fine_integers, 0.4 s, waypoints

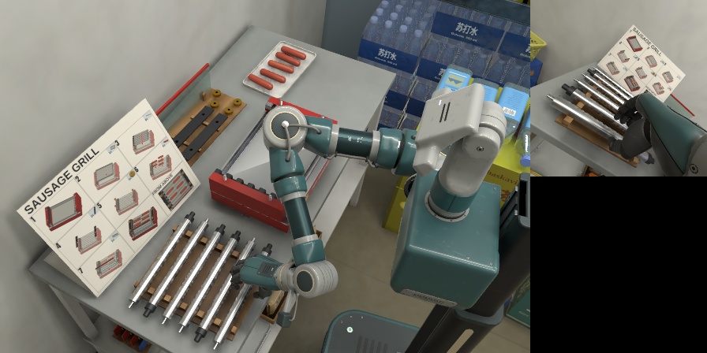R 408 124 71, 26 -3 -96, 96 -13 26, 34, tips 15 23 124, 21 71 125, 4 71 125, -12 72 121, -27 73 109. Base. Camera 214 621 1196, 18 -58 -79, -95 -30 1
40752,12397,7091,22038,19291,2605,3373,1493,2266,12383,2106,7137,12527,408,7142,12503,-1230,7165,12145,-2707,7343,10945,0,0,0

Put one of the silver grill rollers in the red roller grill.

41980,11736,2851,22129,19204,2620,3384,1505,2257,12384,2103,7169,12525,410,7147,12500,-1227,7148,12140,-2703,7359,10945,-2,-9,-1
